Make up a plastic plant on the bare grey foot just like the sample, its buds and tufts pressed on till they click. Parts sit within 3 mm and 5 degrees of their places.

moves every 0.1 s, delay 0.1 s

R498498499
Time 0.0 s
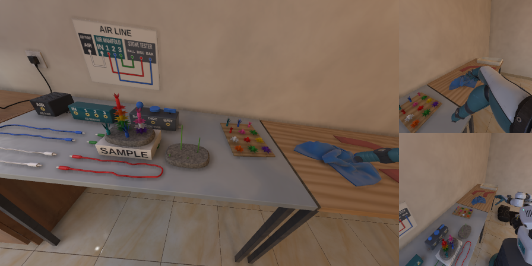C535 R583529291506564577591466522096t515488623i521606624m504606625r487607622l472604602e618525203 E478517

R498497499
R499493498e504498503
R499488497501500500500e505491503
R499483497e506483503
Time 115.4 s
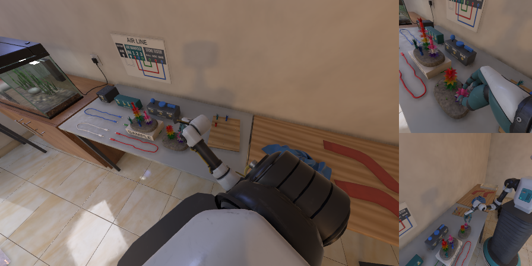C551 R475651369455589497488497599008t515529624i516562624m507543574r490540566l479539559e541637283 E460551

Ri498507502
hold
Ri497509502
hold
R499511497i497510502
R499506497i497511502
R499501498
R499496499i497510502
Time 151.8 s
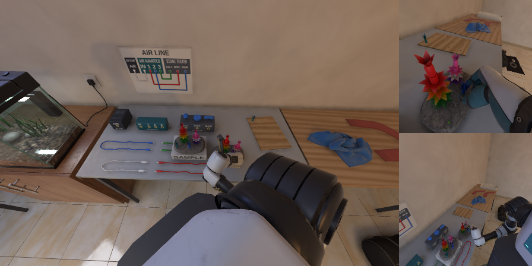C551 R546671342499587549600500503001t515534624i516558625m506544568r490541560l478540554e565632251 E460551

R498500500500498500500t500499500i500499500
R499500500500499500500t500498500i500502500
R499499500500501500500t500496500i500504500
Rt500496500i499505500
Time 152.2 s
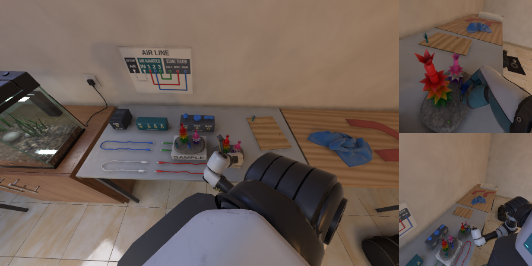C551 R546672342498587549600500504003t515533624i516558626m506544568r490541560l478540554e566632251 E460551

Rt500498500i499505500m500500501r500500501l500500501
R498496499t500499500m500500502r500500502l500500502
R499492496m500500505
R499483491499498500500t500499500m500500505r500500502
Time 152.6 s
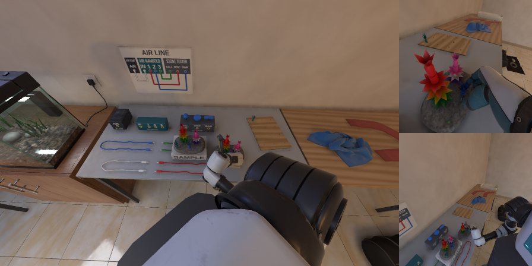C551 R546671341498587549600500503009t515530624i515564625m506544569r490541561l478540555e565632251 E460551

R500474486498495499500r500500502l501500502
R500466482497490499500r500500502
R500464483495486499500m500500501r500500502
R496473495494483499500r500500502l500500501
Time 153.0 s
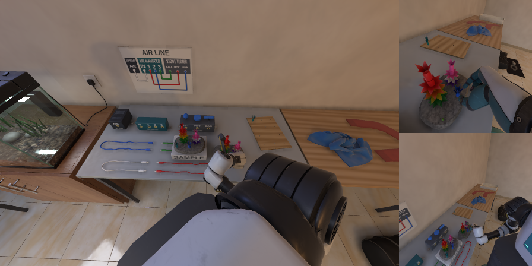C551 R546663337496588547600500509010t515529624i515564625m506543573r490541563l478540557e569629247 E460551

R491486509494482498500
R489497517495482498500
R489501517496484498500r500499501l501499501
R493501510497490499500
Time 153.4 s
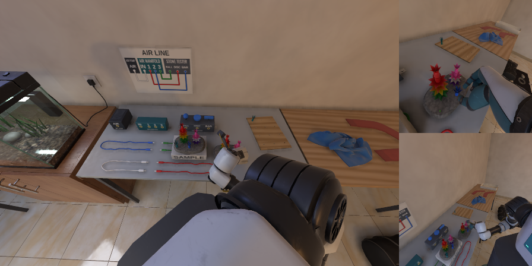C551 R544656338488592538595499532010t515529624i515564625m506543574r490541565l478540558e577625251 E460551

R496500504
R498499500500499500500
hold
hold
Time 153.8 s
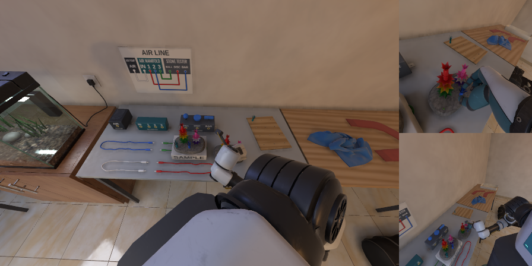C551 R542657340485593534591500541010t515529624i515564625m506543574r490540566l479539559e579624254 E460551

R498503500
R498507501
R498509500
R498509500
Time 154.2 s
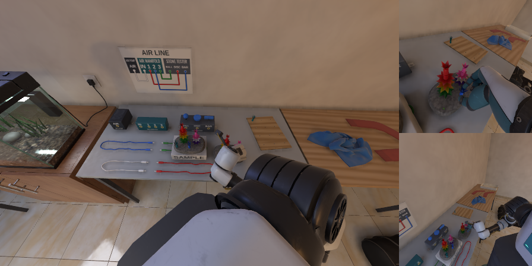C551 R542658340485593534591499541010t515529624i515564625m506543574r490540566l479539559e579624254 E460551

R498509500
R499508500
Ri499501500
hold
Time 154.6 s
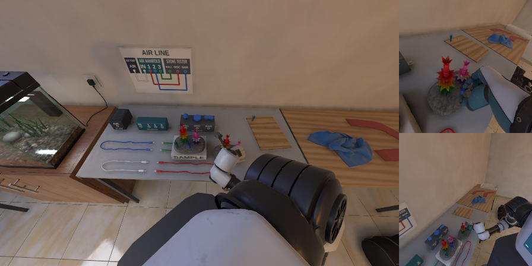C551 R542661340485593535591499541009t515529624i516563625m506543574r490540566l479539559e578625252 E460551

Ri499503501
hold
hold
Ri499504501
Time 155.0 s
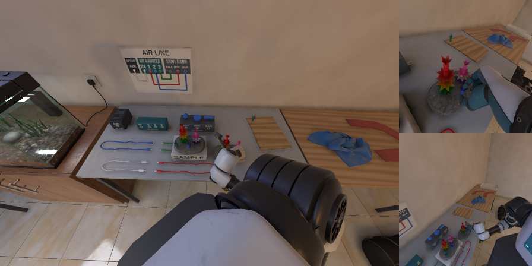C551 R543662340485593535591499541009t515529624i515563625m506543574r490540566l479539559e578625252 E460551

hold
Ri499505501
R498503500
hold
R498505500i499505501
R498508500i499505501
R498511500
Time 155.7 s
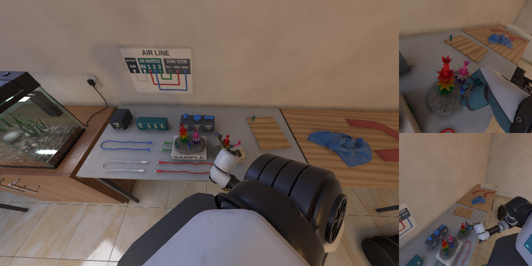C551 R542662340485592535591499541010t515529624i515564625m506543574r490540566l479539559e577625252 E460551

R499513499i499505501
R499514500
R499515500
R498516500i498506501
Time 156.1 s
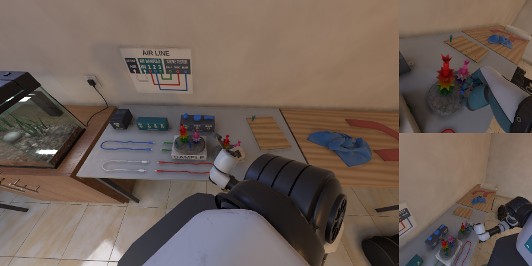C551 R543662341486592537591497541009t515529624i516564625m506543574r490540566l479539559e577626252 E460551

R498516500
Ri498507502
R499516500
Ri497507502
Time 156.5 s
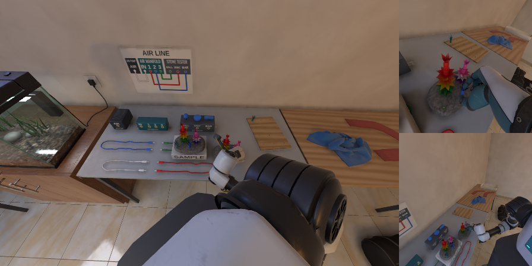C551 R543663341487592537591496541010t515529624i516564625m506543574r490540566l479539559e576626252 E460551

hold
R499512500
R499505500i497508502
R499500500
R499496500497500502500
R499495500
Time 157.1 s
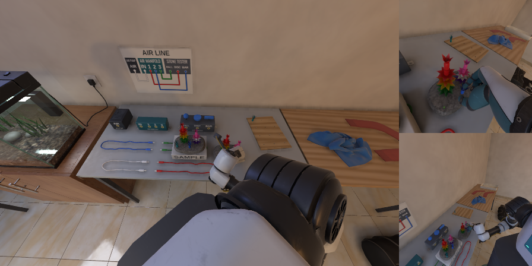C551 R542662341486592536591498541010t515529624i515564625m506543574r490540566l479539559e577626252 E460551

hold
hold
R499498500
hold
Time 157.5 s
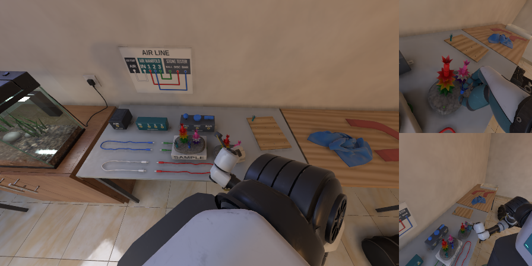C551 R542661340485593534591500541011t515529624i515566626m506543574r490540566l479539559e578625252 E460551

R499497500
R499491500i498505500
R500484499501501500500i498504500
R502484495502506500500i499502500
R505490488503511501500i500497499
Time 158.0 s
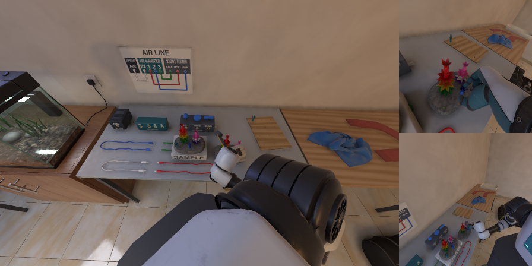C551 R542658340485593535591500540013t515529624i514570626m506543574r490540566l479539559e579624253 E460551

R507497483505516502500i501495499
R508503483505518501500
R504516496505518501500
R500529510505517501500
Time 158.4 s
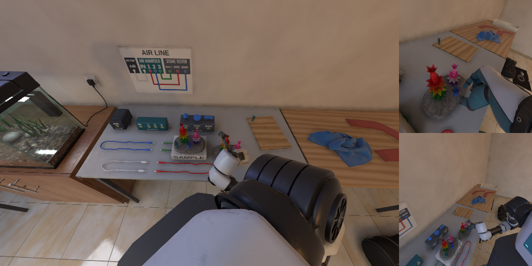C551 R546657335490590542597500523011t515529624i515566626m506543574r490540566l479539559e574626247 E460551

R497535518504513500500i500499500
R497531518503509500500
R498521512502505500500
R499512507
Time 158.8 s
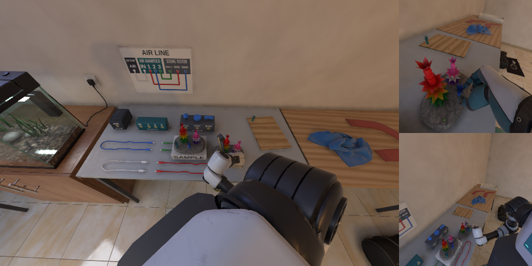C551 R546668340498588548600500505010t515529624i515565626m506543574r490540566l479539559e566631250 E460551

R499504502
hold
hold
R499500500499499500500t500504500i500494500
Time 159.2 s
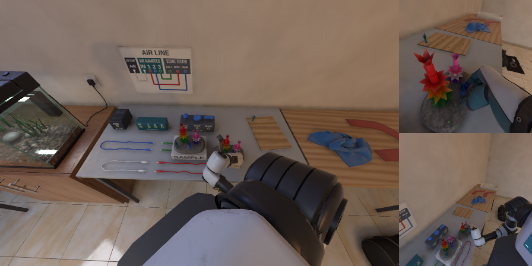C551 R546672342499587549600500503010t515529624i515565626m506543574r490540566l479539559e565632251 E460551

R499501500499498500500
R499500500500499500500i501494500
R499499499500501500500t500503500
Rt500503501i500498500
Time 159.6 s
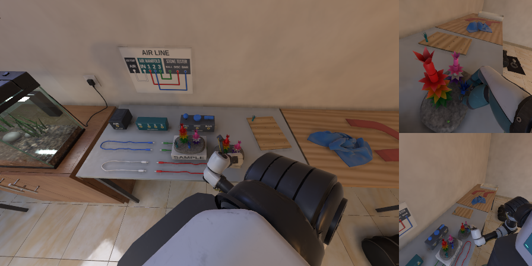C551 R546672341498587549600500504004t515533624i516559626m506543574r490540566l479539559e565632251 E460551

Rt500501500
Rt500503499i501494498m500500499r500500499
Rm500500497r500500497l500500498
Rt500504499i501492498
R498497500t500505499m500500497r500500497l501500497
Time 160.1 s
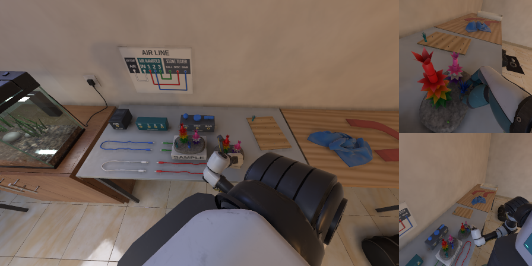C551 R546672341498588548600500503001t515534624i516558626m506543572r490540564l479539558e565632251 E460551

R498496500m500500497r500500497
Rm500500497l500501498
R498496500t500504499i501494498r500501498
R498495500t501503499i501495498
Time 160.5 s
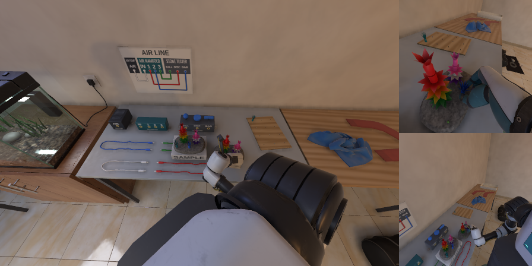C551 R546672341498588548600500503001t515534624i516558626m506544569r490540561l479540555e565632251 E460551

Rt501502499r500501500
Rt501501500i501495499m500500501r500500501l501500501
Rt501503499i501493498
R499498500t501504499
Rm500500499r500501499l500500499
Rt501502499i501497499r500500499
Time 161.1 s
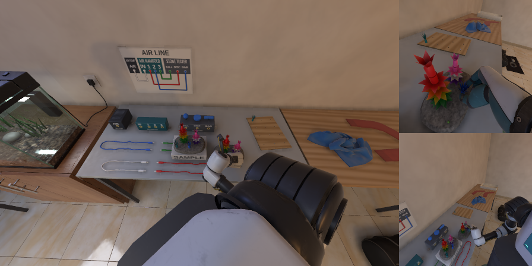C551 R546671341498588548600500503001t515534624i516558626m507544569r490541562l479540556e565632251 E460551

R499499500500498500500t500499500i500501500m500499500r500499500l500500501
Rt500498500i500503500m500500501r500500501l500500501
Rt500496500i499504500
Rt500490500i499511499m500500501r500500501l500500501
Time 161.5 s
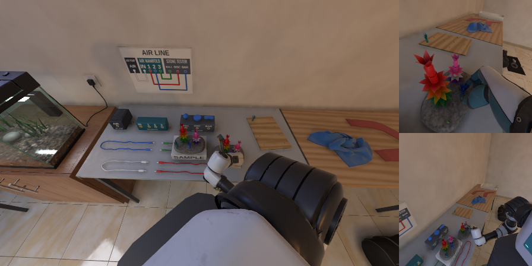C551 R546671341497587548600500505004t515533624i516560626m507543569r490540562l478540556e566631251 E460551

Rt500493500i499509499m500500502r500500502l500500502
Rl501499503
R498498499t501496500i500505500m500500502r500500502
R498494497t501493500i500507500m500500502r500500502
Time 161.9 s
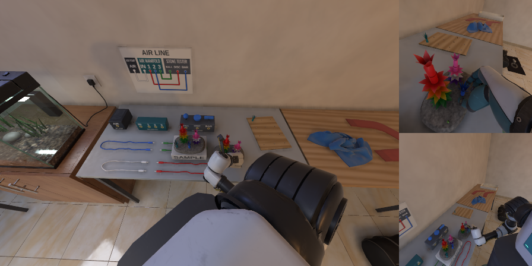C551 R546671341497588548600500505016t514525624i515569625m507543571r490541564l479539558e566631251 E460551

R499487494501499499500m500500502l500500501
R503475489502498499500t500496500m500500502r500500501
R507464485504497500500
R512453488506496501500r500500501
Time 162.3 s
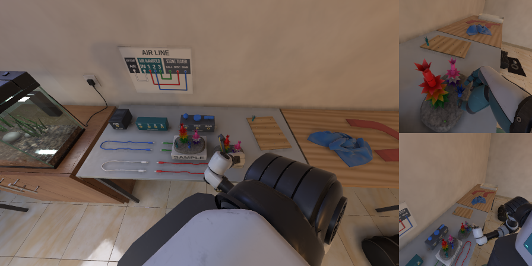C551 R547665338497587550600500506025t515519624i515575625m507543574r490540565l479539560e568630249 E460551

R515450498508497501500
R513456518509500500500
R510467537508503500500
R506481552505507500500
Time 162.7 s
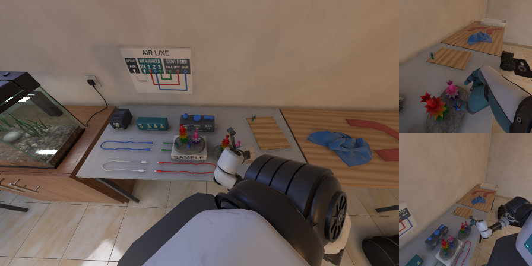C551 R552647341495581559600500509026t515518624i515576625m507543574r490540566l479539560e583621253 E460551

R504491558503509500500
R504499558501510500500
R506502557499509499500
R509505557498509499500
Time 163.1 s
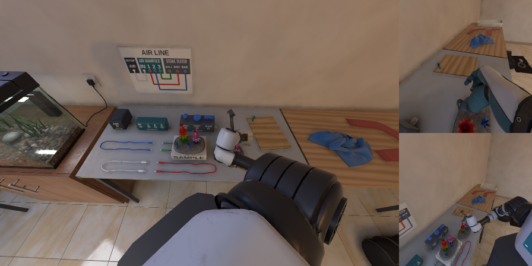C552 R555645362501579562600500498026t515518624i515576625m507543574r490540566l479539560e588615279 E460551

R512507557497508500500
R517509556497507501500
R522510553497505500500
R529511549496503500500
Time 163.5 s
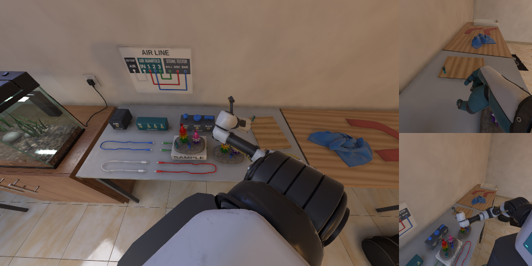C552 R562648384507581558599500487026t515518624i515576625m507543574r490540566l479539560e580616294 E460551

R535512545496501500500
R541512539496498500500
R546513534496495500500
R549515527496491500500
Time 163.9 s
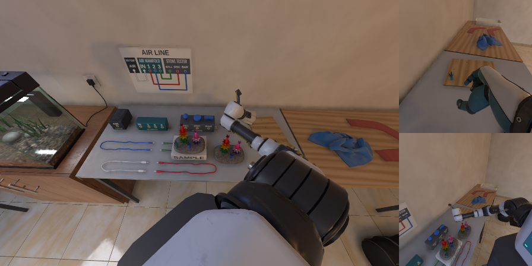C552 R576653401508584553599500486026t515518624i515576625m507543574r490540566l479539560e577612304 E460551

R550517522497489500500
R545518515498489500500
R535517510499491500500
R521513506500494500500
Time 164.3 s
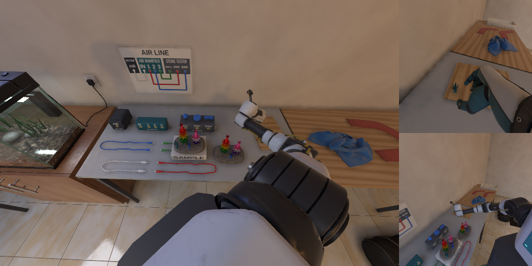C552 R593660409501586550600500499026t515518624i515576625m507543574r490540566l479539560e582605306 E460551

R509508503500496499500
R502504501
hold
R499499499500500500500
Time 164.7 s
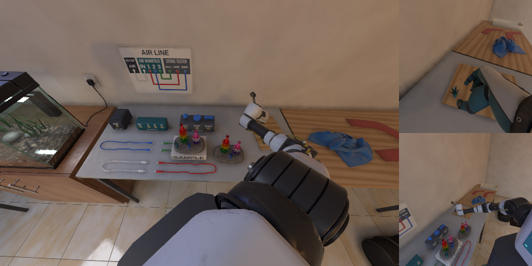C552 R598664411499587550600500503026t515518624i515576625m507543574r490540566l479539560e582605307 E460551

hold
hold
R501511508t500511500i500489500
R501524517
R499530518t500511500i500489500
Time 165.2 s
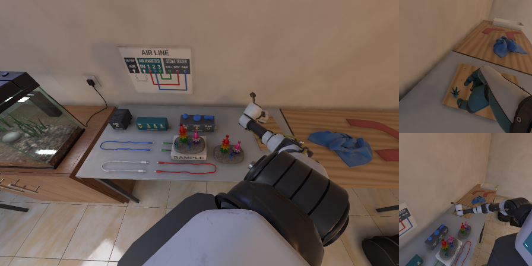C552 R598666413499587550600500503018t515524624i515570625m507543574r490540566l479539560e580607308 E460551

R497525513t500510500i501490500
R498516506t500501500i500497500r500500499
Rt500503499i501495499m500500497r500500497l500500498
R499500498t500499500i500499500m499500500r499500500l501500500
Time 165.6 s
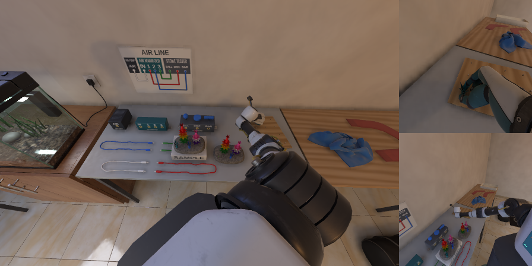C552 R598676418498587550600500503004t515532624i516560625m507543574r490540566l479539560e564612314 E460551

Rt500504499i500495499m500500499r500500499l500500499
Rt500503501i500498501m500500502r500500502l500500501
Rt499500500i500501500r500500501
Rt500503499i500497499m500500499r500500499l500500499
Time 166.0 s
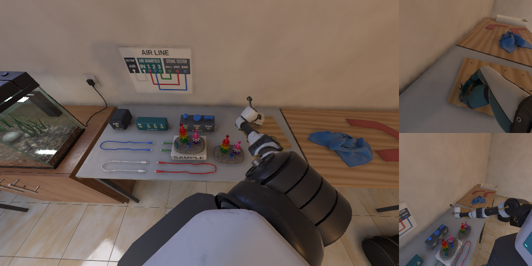C552 R598676418499587550600500503002t515534624i516558626m507543574r490540565l479539559e563613315 E460551

Rm500500497r500500497l501500497
Rt501505499i501495499
Rm500500497r500500497l501500497
Rm500500497
Rm500500497r500501498l500501498
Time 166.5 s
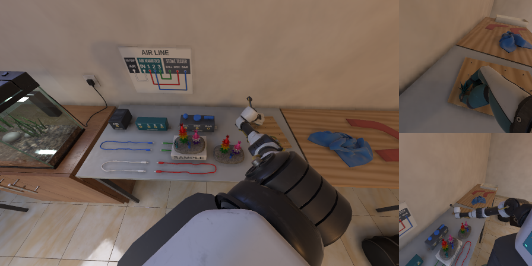C552 R598676418499587550600500503001t515534624i516557625m507543571r490540562l479539556e563613315 E460551

hold
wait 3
R500497498
R500496497
hold
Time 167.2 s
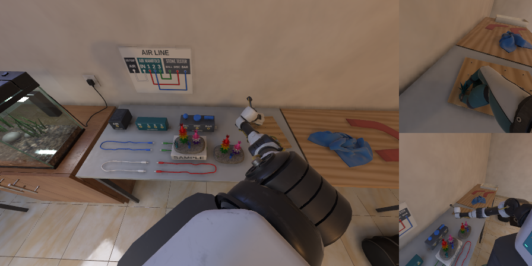C552 R598676418499587550600500503001t515534624i516557625m507544568r490541561l479540554e563613315 E460551

hold
hold
R499493498
R499488498
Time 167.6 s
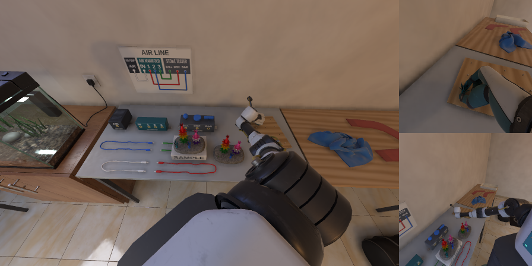C552 R598675418499587550600500503001t516534624i516557625m507544568r490541561l479540554e564613314 E460551

R500481498
R499477498
R499479499
R499484499
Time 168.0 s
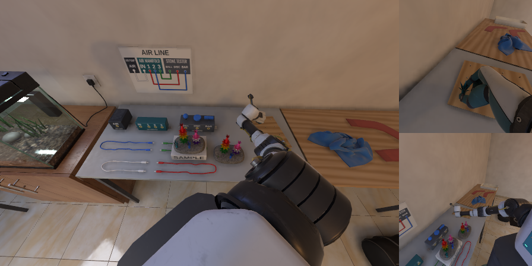C552 R598670417499587550600500503001t516534624i516557625m507544568r490541561l479540554e569611313 E460551

R499488499
R499490499
R499493499
R500494499
